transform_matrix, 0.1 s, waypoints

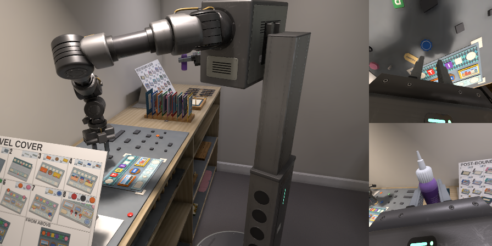R 556 -279 1215, 81 57 -14, 57 -82 0, 32. L 445 403 934, 0 0 -100, -33 -94 0, 32. Base. Camera -383 982 1467, 54 -75 -38, -81 -59 0
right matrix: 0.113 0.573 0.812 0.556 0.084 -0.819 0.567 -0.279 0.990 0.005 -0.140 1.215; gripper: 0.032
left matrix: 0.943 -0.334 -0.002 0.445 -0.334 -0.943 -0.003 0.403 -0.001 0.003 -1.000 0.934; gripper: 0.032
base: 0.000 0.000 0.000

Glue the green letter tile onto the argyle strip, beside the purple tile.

right matrix: 0.112 0.573 0.812 0.556 0.084 -0.819 0.567 -0.279 0.990 0.004 -0.140 1.215; gripper: 0.000
left matrix: 0.991 -0.135 0.001 0.459 -0.135 -0.991 -0.002 0.409 0.001 0.002 -1.000 0.935; gripper: 0.035
